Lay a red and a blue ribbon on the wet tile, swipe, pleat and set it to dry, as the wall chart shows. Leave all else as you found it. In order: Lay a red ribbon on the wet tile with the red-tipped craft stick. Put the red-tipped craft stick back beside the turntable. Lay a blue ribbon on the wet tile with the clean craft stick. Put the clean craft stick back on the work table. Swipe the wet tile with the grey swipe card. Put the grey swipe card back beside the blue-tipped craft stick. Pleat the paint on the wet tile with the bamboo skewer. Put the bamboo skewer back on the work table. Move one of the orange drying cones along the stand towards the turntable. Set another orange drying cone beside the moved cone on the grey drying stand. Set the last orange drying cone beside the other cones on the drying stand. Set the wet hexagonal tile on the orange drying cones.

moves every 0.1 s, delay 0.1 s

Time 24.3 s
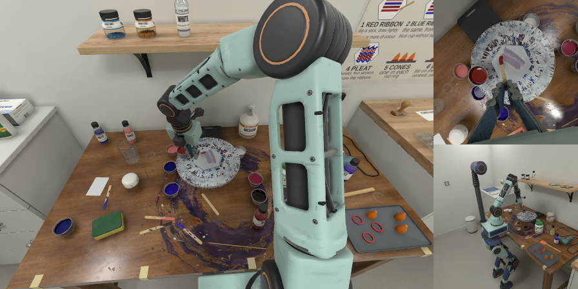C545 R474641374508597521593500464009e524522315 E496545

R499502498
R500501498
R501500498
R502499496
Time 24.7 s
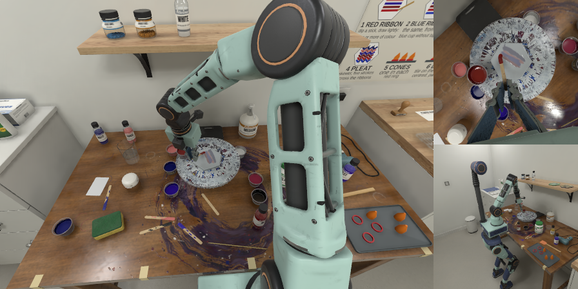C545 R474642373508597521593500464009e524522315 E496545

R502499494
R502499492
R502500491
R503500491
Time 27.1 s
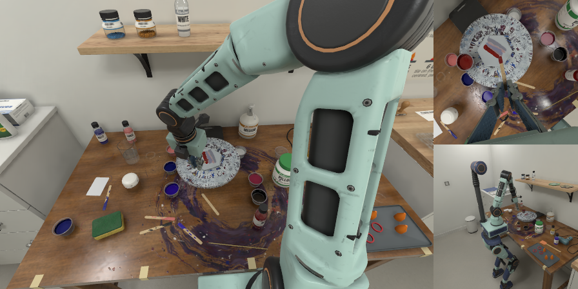C545 R480633356508597521593500464009e528511297 E496545

hold
hold
hold
hold
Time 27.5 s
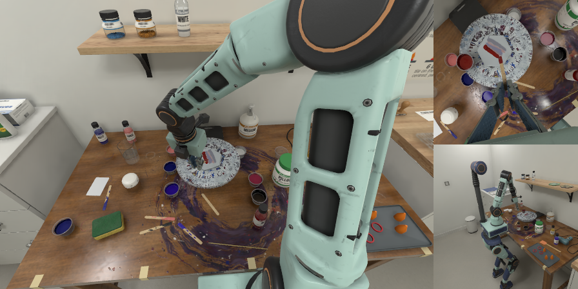C545 R480633355509597521593500464009e528511297 E496545

hold
hold
hold
hold
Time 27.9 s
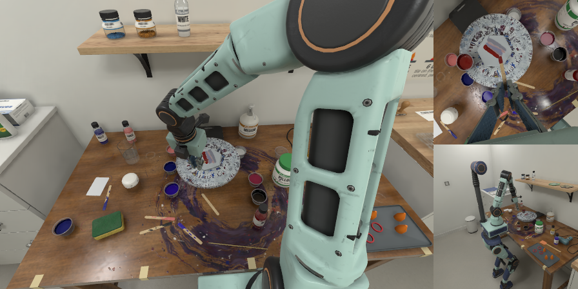C545 R480633356509597521593500464009e528511297 E496545

hold
hold
hold
hold
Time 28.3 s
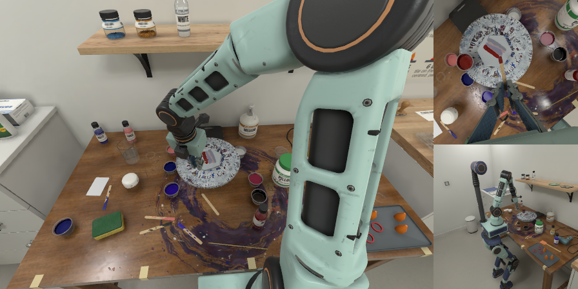C545 R480633356509597521593500464009e528511297 E496545

hold
hold
hold
hold
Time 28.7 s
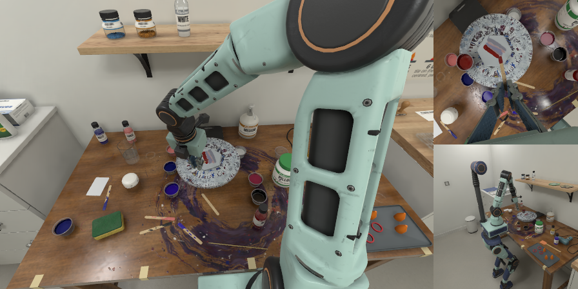C545 R480633356509597521593500464009e528511297 E496545

hold
hold
hold
hold
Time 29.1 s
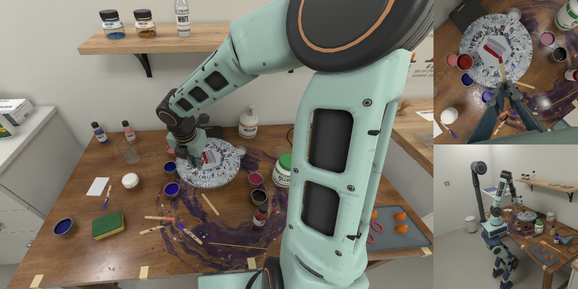C545 R480633356509597521593500464009e528511297 E496545

hold
hold
hold
hold
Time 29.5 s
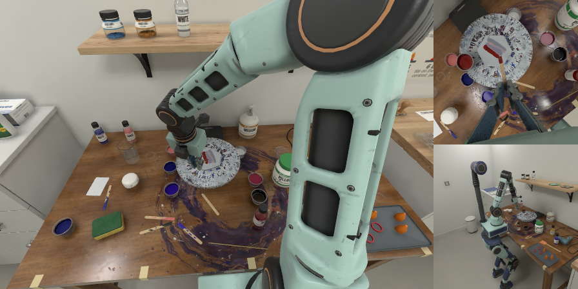C545 R480633356509597521593500464009e528511297 E496545

hold
hold
hold
hold
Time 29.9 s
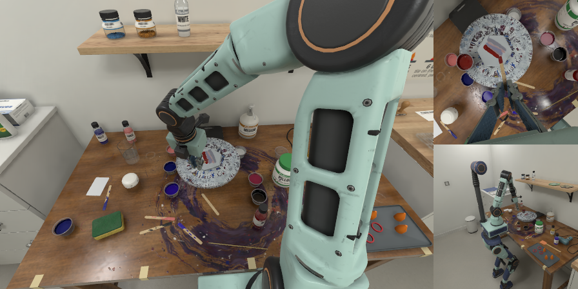C545 R480633356509597521593500464009e528511297 E496545

hold
hold
hold
hold
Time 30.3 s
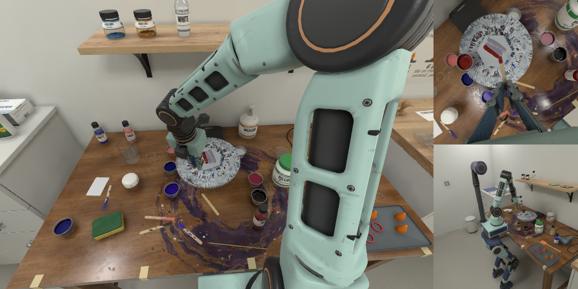C545 R480633356509597521593500464009e528511297 E496545

hold
hold
hold
hold
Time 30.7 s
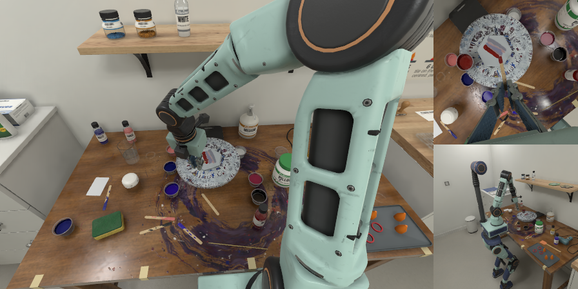C545 R480633356509597521593500464009e528511297 E496545

hold
hold
hold
hold
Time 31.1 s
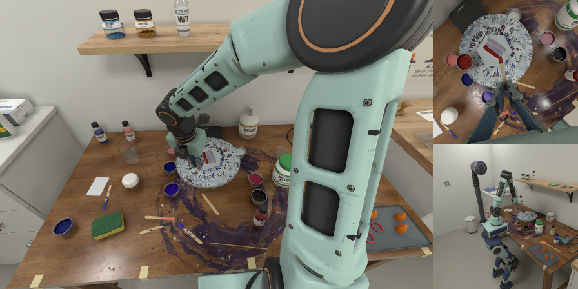C545 R480633356509597521593500464009e528511297 E496545

hold
hold
R500493500
R500486500
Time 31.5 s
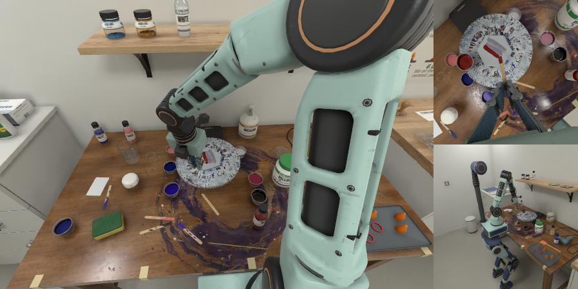C545 R480633356509597521593500464009e528511297 E496545

R500480500
R500477500
R500479500
R500483500
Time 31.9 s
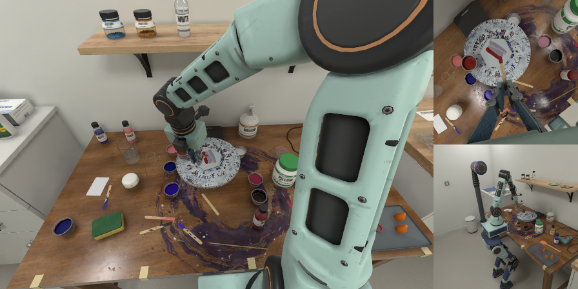C545 R480625356509597521593500464009e529508292 E496545

R500492500
R500498500500500500500
hold
hold
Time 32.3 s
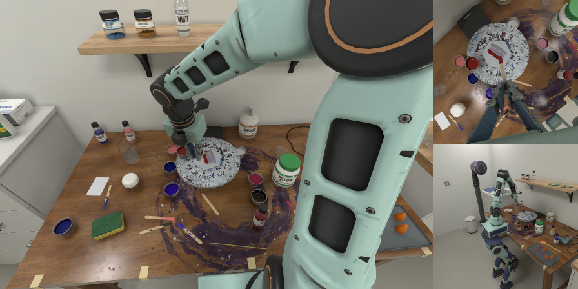C545 R480620356509597521593500464009e529507289 E496545

hold
hold
hold
hold
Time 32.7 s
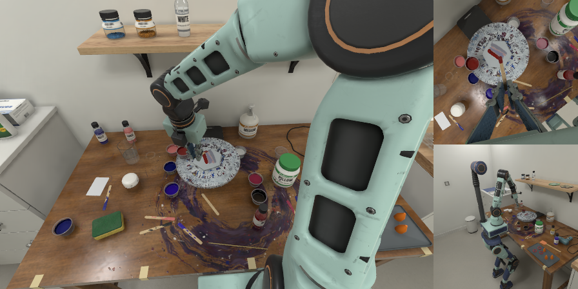C545 R480620356508597521593500464009e529507289 E496545

hold
hold
hold
hold
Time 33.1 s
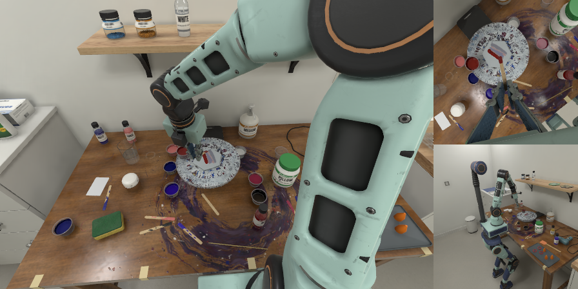C545 R480620356508597521593500464009e529507289 E496545

hold
B500501500
B499504500
B498506500
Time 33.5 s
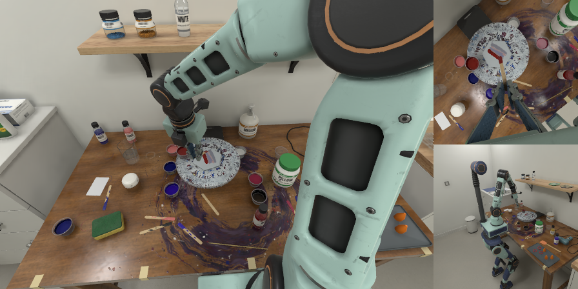C545 R480620356508597521593500464009e529507289 E496545

B498508500
B497511500
B497514500
B496516500
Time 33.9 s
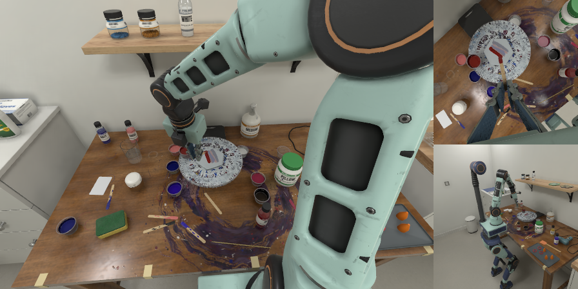C545 R480620356508597521593500464009e529507289 E496545

B495518500
B494520500
B494522500
B494524500
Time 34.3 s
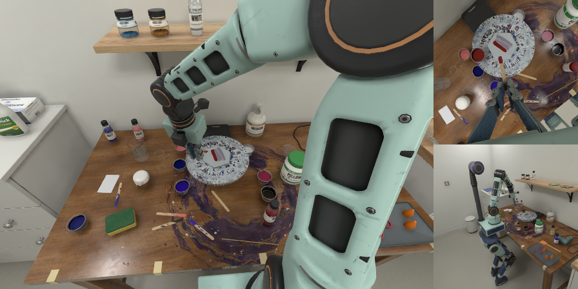C545 R480620356508597521593500464009e529507289 E496545

B493526501
B493528501
B492530500
B492532500
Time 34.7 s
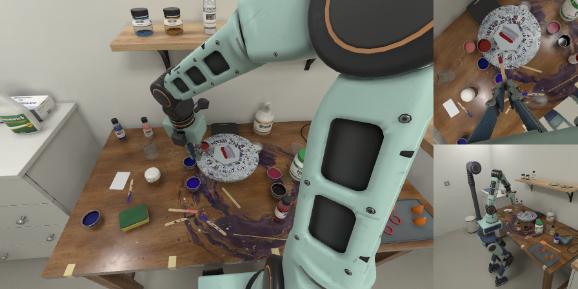C545 R480620356508597521593500464009e529507289 E496545

B491533500
B491534500
B491535500
B490536500
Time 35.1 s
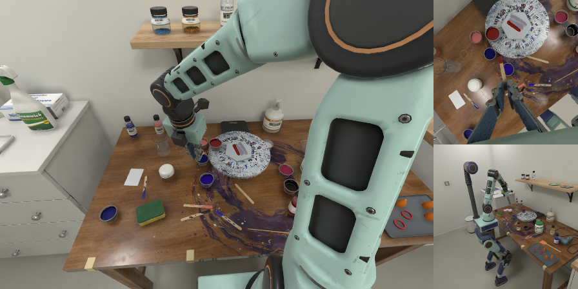C545 R480620356508597521593500464009e529507289 E496545

B490537500
B490539500
B490539501
B490539501
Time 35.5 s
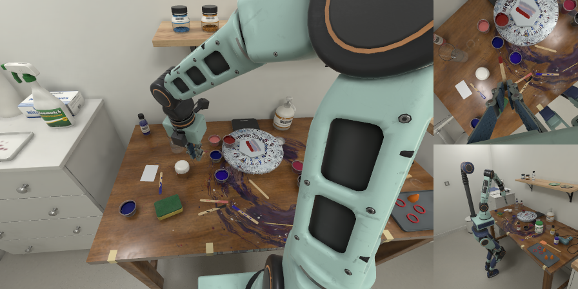C545 R480620356508597521593500464009e529507289 E496545

B489539500
B489540500
B489540500
B490539500
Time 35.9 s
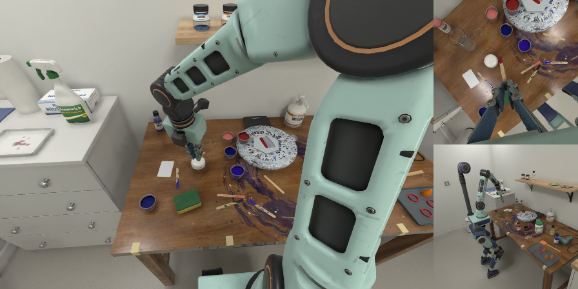C545 R480620356508597521593500464009e529507289 E496545

B490539500
B490538500
B490538500
B490537500
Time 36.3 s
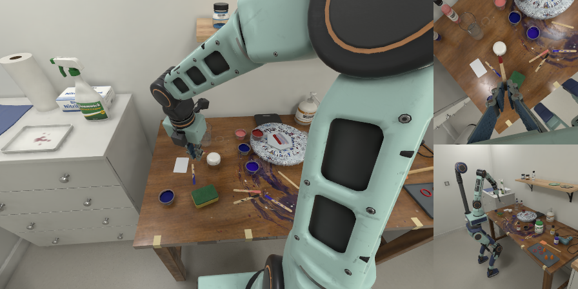C545 R480620356508597521593500464009e529507289 E496545

B491536501
B491534501
B491533500
B491532500
